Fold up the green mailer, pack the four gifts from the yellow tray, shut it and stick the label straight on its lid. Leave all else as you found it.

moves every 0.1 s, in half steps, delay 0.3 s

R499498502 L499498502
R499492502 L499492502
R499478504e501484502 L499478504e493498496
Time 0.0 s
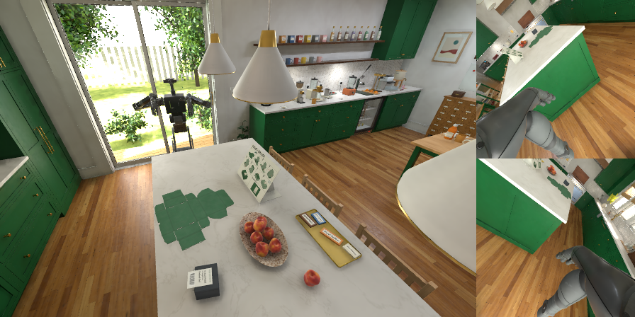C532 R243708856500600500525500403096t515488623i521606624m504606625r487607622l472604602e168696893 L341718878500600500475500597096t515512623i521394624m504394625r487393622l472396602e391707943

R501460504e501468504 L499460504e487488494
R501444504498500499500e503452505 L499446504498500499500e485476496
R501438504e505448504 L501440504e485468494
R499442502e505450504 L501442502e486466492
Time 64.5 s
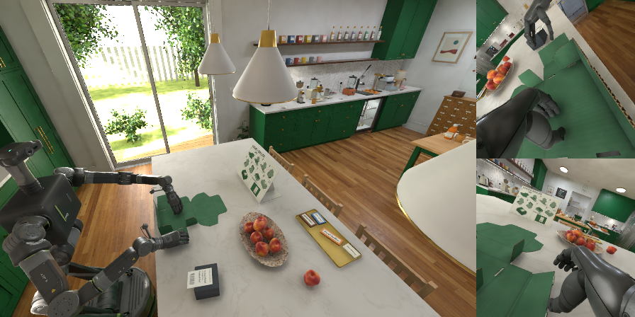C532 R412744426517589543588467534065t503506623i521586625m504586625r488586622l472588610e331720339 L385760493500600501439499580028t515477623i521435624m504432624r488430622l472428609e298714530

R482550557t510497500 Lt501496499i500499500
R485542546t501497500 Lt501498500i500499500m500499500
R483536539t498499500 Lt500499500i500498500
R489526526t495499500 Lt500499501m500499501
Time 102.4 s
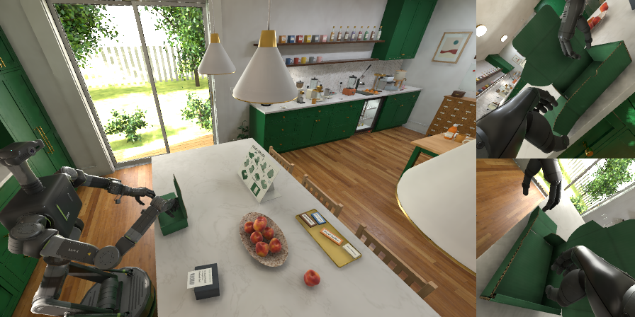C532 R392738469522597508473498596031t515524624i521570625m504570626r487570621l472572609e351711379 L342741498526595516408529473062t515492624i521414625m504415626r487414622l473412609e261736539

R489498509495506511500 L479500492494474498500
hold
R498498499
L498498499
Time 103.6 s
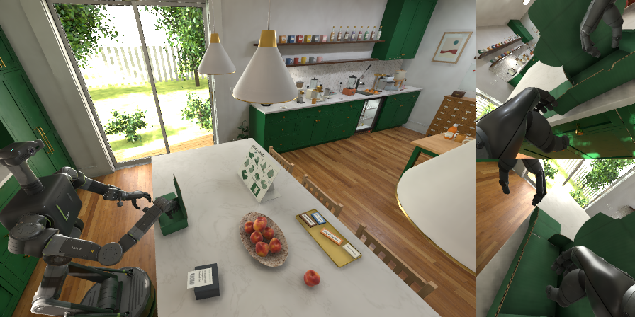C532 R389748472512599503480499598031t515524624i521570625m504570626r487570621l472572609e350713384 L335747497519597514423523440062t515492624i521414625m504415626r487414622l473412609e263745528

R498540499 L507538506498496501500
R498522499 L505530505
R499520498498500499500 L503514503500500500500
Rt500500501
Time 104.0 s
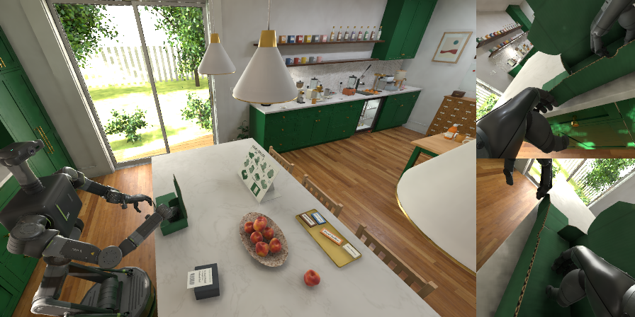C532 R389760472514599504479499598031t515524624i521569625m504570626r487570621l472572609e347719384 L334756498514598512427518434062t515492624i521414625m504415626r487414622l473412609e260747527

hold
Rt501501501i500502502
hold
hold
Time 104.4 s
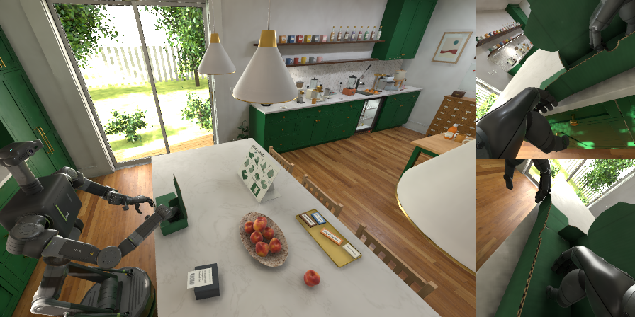C532 R389760472515599504479499598031t515523624i521569624m504570626r487570621l472572609e347719384 L334758498513598512427518434062t515492624i521414625m504415626r487414622l473412609e258747527

Ri500504501 L504500501
L506500502
Ri500505501
Ri500505501
hold
Ri500506501
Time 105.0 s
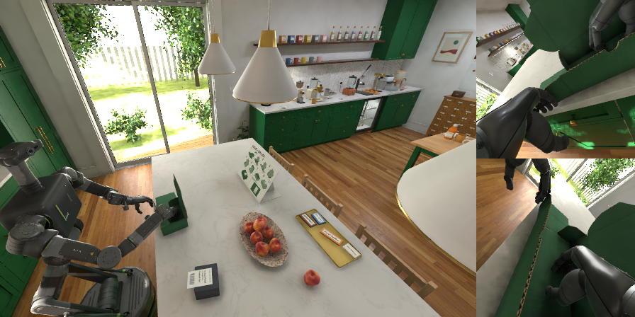C532 R389760472515599505479499598031t514523625i521568625m504570626r487570621l472572609e347719384 L335759498513598512427518434062t515492624i521414625m504415626r487414622l473412609e258747527

L506500502
L520498516499508502500
Rt502501500i501506501 L537496531496516505500
Ri501506501 L551496539493524509500
Rt502501500i501506501 L558496531490528512500
Rt502500500i500507501 L562494517492528512500
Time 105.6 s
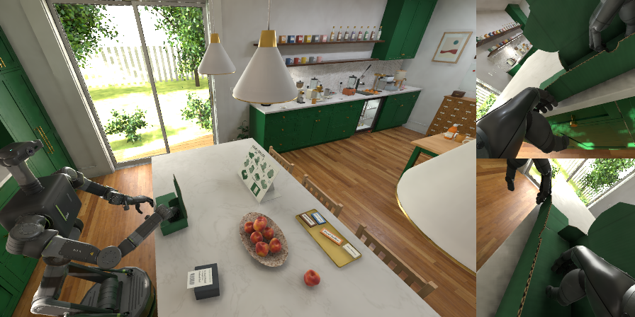C532 R389760472515599504479499598030t514524625i521569625m504570626r487570621l472572609e347719384 L336758499513598511426517435062t515492624i521414625m504415626r487414622l473412609e258747527

Rt502500499 L563494503492526514500e547474511
L561494484492518514500e558480493
L554496471492508512500e560486477
L532498474494502507500
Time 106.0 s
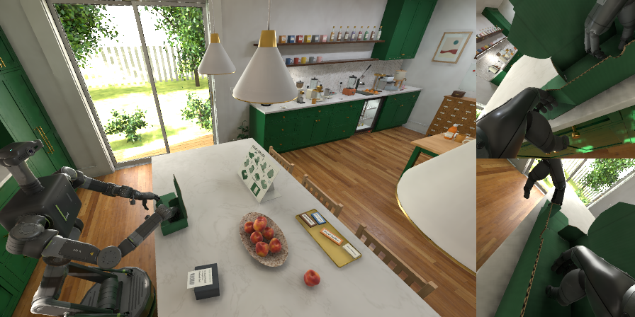C532 R389760472515599504479499598031t515524625i521569625m504570626r487570621l472572609e347719384 L346758505507600505415509448062t515492624i521415625m504415626r487414622l473412609e262742532

Rt502501500i501508501 L514498487497500503500
hold
Rt501500500i500505501
Rt500503500i500500501m500499499
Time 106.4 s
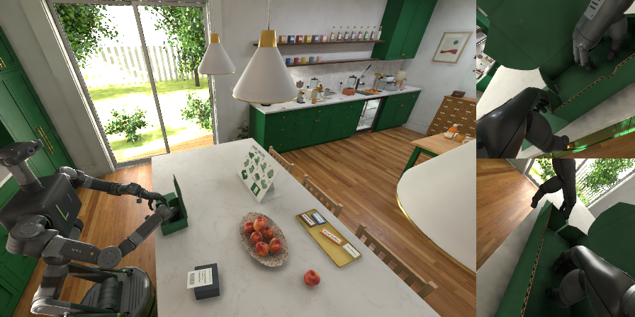C532 R389760472514599505479498598031t515523624i521569625m504570626r487570621l472572609e347719384 L355757501500600500411500455062t515492624i521415625m504415626r487414622l473412609e272739530

Rt501508499i499496500m500498499
Rt501513498i500494500m500497499
Rt501512498i500495499
Rt500505499i500498500m500499500 L500500500
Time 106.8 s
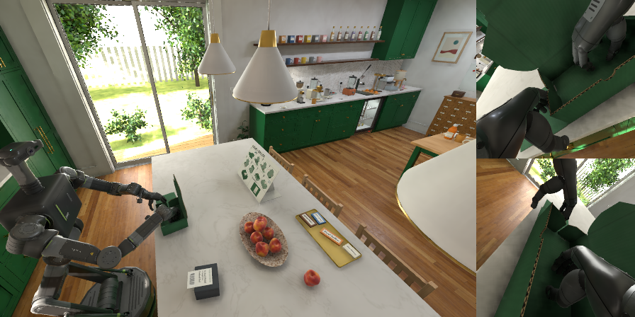C532 R389760472514599505479498598031t515524624i521569625m504569625r487570621l472572609e347719384 L355757500499600499411499455062t515492624i521415625m504415626r487414622l473412609e273739529

Rt499490502i500505501m499503500 L500500500i500499501
Ri500507502m499503501
Rt499490502i500508502
Rt500490502 Li500501500
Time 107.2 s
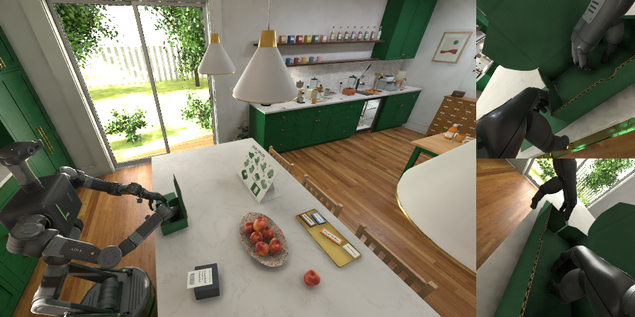C532 R389760473514599505479498598016t516535622i521565624m505567625r487570621l472572609e347720384 L355757500499600499411499455062t515492624i521415625m504415626r487414622l473412609e272739530

Rt500490502i500508502
Rt500489502 L508500494499500502500t500494500i500501499m500505500r500505500l500506500
Rt500489502i501509503 L518498486499500504500i500496499
Rt500488502 L525496478498500508500m500505500r500505500l500505500
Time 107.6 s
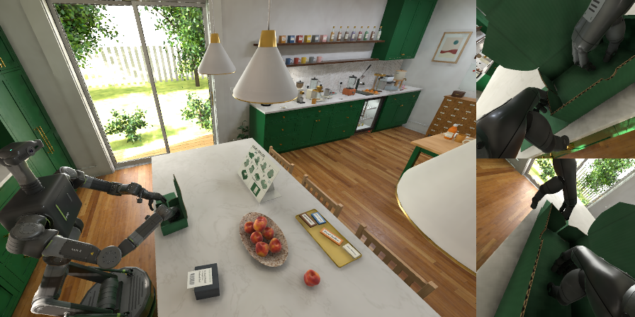C532 R389760472514599505479498598024t515529623i521567624m504570625r487570621l472572609e347720384 L355757500499600499411499455063t515492624i521413626m504415626r487414622l473412609e272739530

Rt501489502i501510503 L524496473498500508500t500496500m500505500r500505500l500505500
R500520494t501492501 L518498472496500505500t500496500m500506500r500505500l500505500
Ri500511502 L513500475t500496500m500506499r500505500l500505500
Rt501496501i500511501 L508500477501500498500t500496500m500506499r500505500l500505500
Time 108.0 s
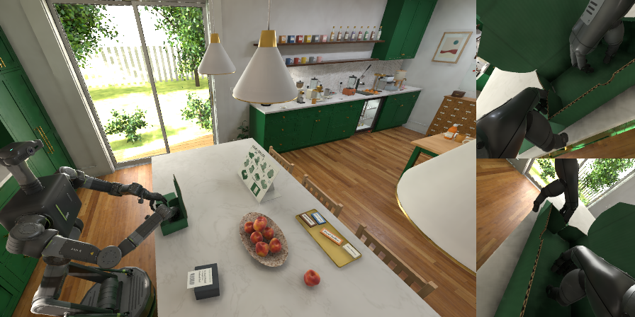C532 R389760472514599505479498598030t514523624i521567625m504570626r487570621l472572609e347719384 L357757498497600498411497455056t515487624i521412625m504420626r487419622l473418609e276738527

Rt501498500 L506502479t500496500m500505500r500505500l500505500
Rt501499500 L502502478503500497500m500504500r500505500l500505500
Rt501499500i500510501 L500502479503500497500t500497500m500504500r500505500l500505500
Rt502500500 L499502481501500496500t500497500m500505500r500505500l500505500
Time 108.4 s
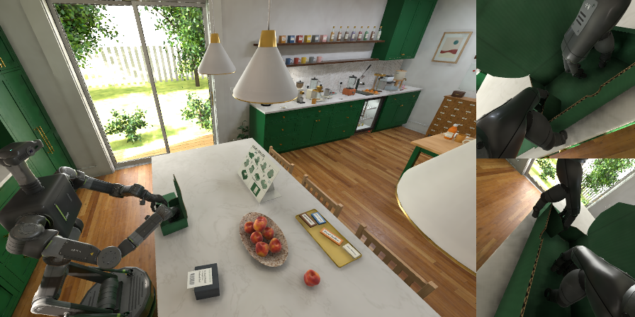C532 R389760472514599505479498598035t514519625i521568626m504570626r487570621l472572609e347719384 L360757493495600497411494455049t515482624i521410625m504427625r487425622l473424609e280738524

Rt502501500 L498502485501500496500t500496500m501500500r500505500l500505500
Rt502502500 L497502487t500496500r500505500l500505500
Rt502502500 L497502487501502498500t500496500m500498500r500505500l500505500
Rt502503500 L499500489501500498500t499496500r500505500l500505500
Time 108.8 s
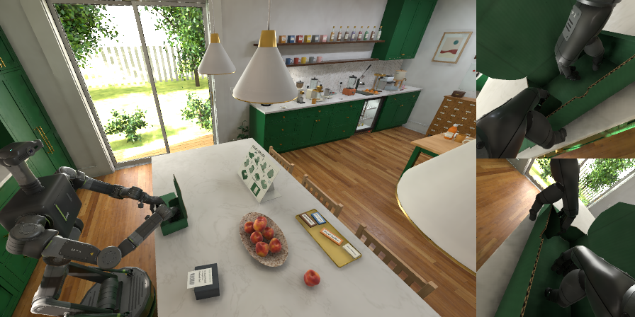C532 R389760472514599505479498598035t514520625i521570626m504570626r487570621l472572609e347719384 L360757490497600499411497454044t515479624i521410625m504431625r487430622l473430609e280739521

L498500491501500496500t499496500r500505500l500505500
Rt502504500 L497500495t500496500r500505500l500505500
Rt502504500i500509501 L497502495t500496500r500501500l500505500
Rt502505500 L497502497t500496500l500505500
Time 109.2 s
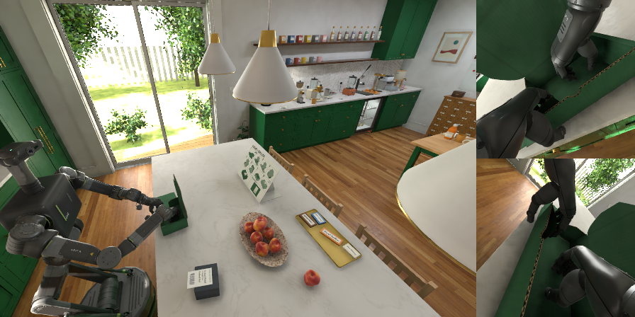C532 R389760472514599505479498598035t515520625i521570626m504570626r487570621l472572609e347719384 L360758487499600500411499455039t515474624i521410625m504430625r487437622l473437609e280740520

Lt500496500l500505500
Rt502506499 Lt500497500r501501499l500504500
Lt500496500l500499500
Ri500507501 Lt500496500l500499500
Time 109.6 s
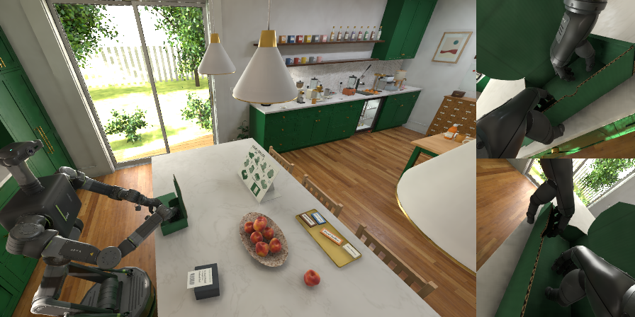C532 R389760471514599504479499598034t515521625i521571626m504570626r487570621l472572609e347719384 L359758486501600500411501455034t515469624i521410625m504430625r487438622l473443609e280740520

Rt502505499 Lt500496500
Rt502504499 Lt500496500r500501500
Lt500496500
Lt500496500
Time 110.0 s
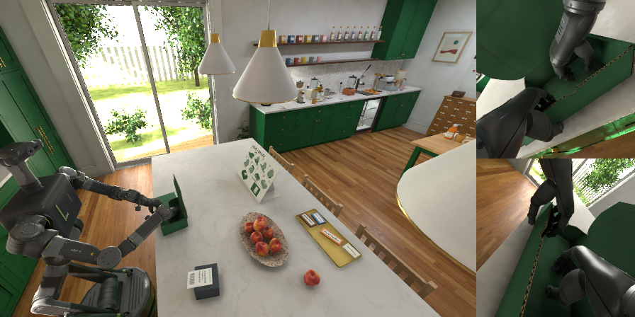C532 R389760472514599505479499598032t515524624i521571625m504570626r487570621l472572609e347719384 L359758486500600500411500455030t515465624i521410625m504430625r487438622l472443610e280740520

Rt501500500i501508501 Lt500496500
Lt500499500i500502501r500495500l500495500
Rt500499501 Lt501488495i500510500m500505499r500490500l500482500
Rt500498501 Lt503475488i500517500m501509498
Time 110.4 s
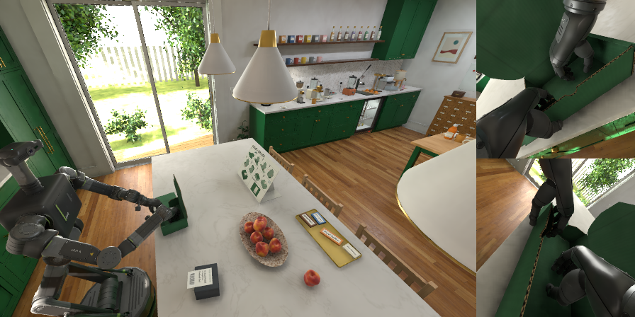C532 R389760472514599505479498598028t516527624i521570625m504570626r487570621l472572609e347720384 L359758486500600500411500455025t515460624i521410625m504430625r487437622l472443610e280740520

Rt499497501 Lt504467481i500521498m501512496
Rt499496501i500507502 Lt505468480i500516497m501510496
Rt499495501i501506502 Lt506472482i500510498m500510496r500500499l500501499
Rt499494501 Lt506470483i500509498m500516495r501507498
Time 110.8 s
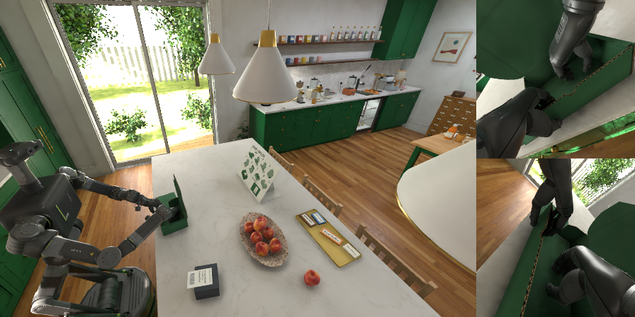C532 R389760472514599505479498598028t516527624i521570625m504570626r487570621l472572609e347719384 L359758485500600500411500455018t515457624i521416625m504431625r487431622l472432610e280741520

Lr501506498
Rt499494501 Ll500503500
Lt506468482i500510497m501516494r500503500
Rt499494501
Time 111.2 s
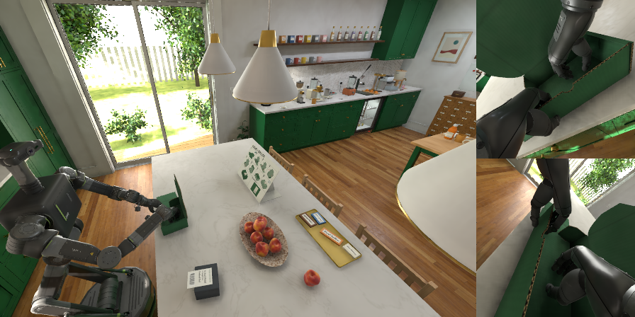C532 R389760472515599505479498598029t516526624i521570625m504570626r487570621l472572609e347719384 L358758485500600500411500455003t515450621i521430624m504433625r487429621l472427609e279741520

L510496503500500500500t505475487i500508498m501513496r500502500
Rt499494501i502507501 L523498506500502500500t502491496i500503500m500505499r500500499l500499500
Rt499494501 L535498508t500500499i500499500m499500500r500499499l500498500
L535500508t500500499i500498500m500498500r500498500l500497500
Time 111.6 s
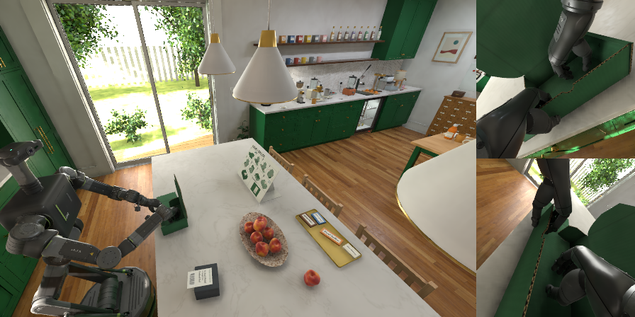C532 R389760472515599505480498598030t515525624i521570626m504570626r487570621l472572609e347720384 L358758485500600500411500455003t514450623i521430624m504433625r488434621l472429609e279741520

L526500505501500498500t502498498i500496500m500496500r500497500l500497500
L515502506504502495500t504494498i500496500m500496500r500496500l500497500
Ri502505501 L511500505506502487500t505497498i500493501m500494500r500493500l500494500
Rt501496500 L509492505510500478500t506511498i500486501m500490500r500488501l500493500
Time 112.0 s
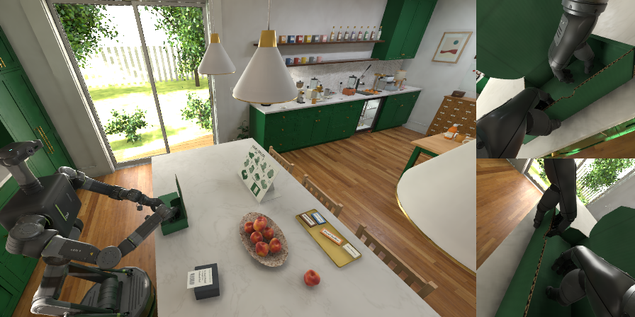C532 R389760472515599505480498598033t514523625i521571626m504570626r487570621l472572609e347719384 L362758486500600500410500456013t511460625i521430624m504433625r488433620l473428609e282739519

L507484504514498471500t507521497i500479500m500486500r500484502l500486500e483504516
Ri502505501 L504468501515500467500t507528497i500477499m500483500r500481501l500488499
Rt501497500i501505501 L500458500515500467500t503523498i500488499m500489499r500487500
L496450499515500467500t499510500i500498500r500495500l500496499
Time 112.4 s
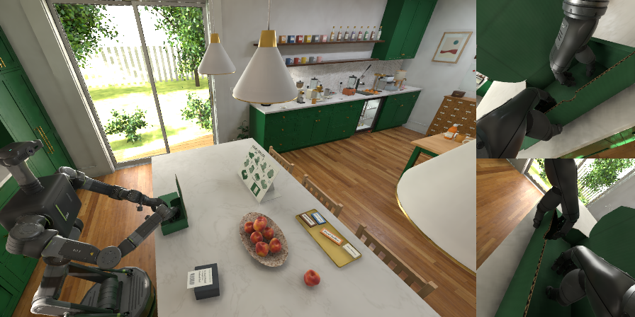C532 R389760472515599505480498598033t514523625i521571626m504570626r487570621l472572609e347719384 L364757487506600503410507457030t511469625i521421625m504426626r488425620l473421609e281740520

Rt501498501i501504501 L498450499515500469500t498500502i500504501r500501500l500498500
L504460501510500478500t498497502i500505501r500504500l500501501
L509474505506500487500i500505500m500502500r500504500l500503501
Rt501499501 L511486505i500505500m500503501r500504500l500504501
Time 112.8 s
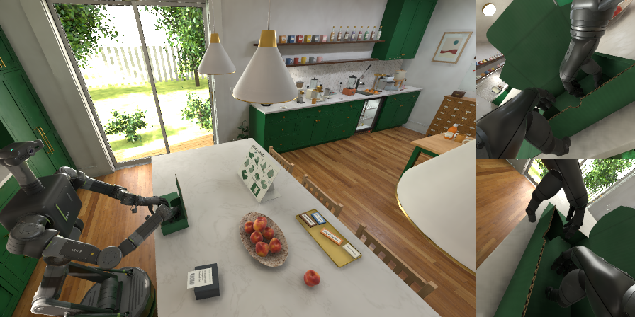C532 R390760472515599505479498598034t515522624i521571625m504570626r487570621l472572609e347720384 L365750487528595514415531458074t517495622i521402625m504410625r488408621l473409608e278740523

Ri501503501 L509492505i500504500m500504501l500501500
L504496501i500504500l500501500
Rt502499500 L498498499i500504500
Ri500503501 L487496494499500504500i500504500
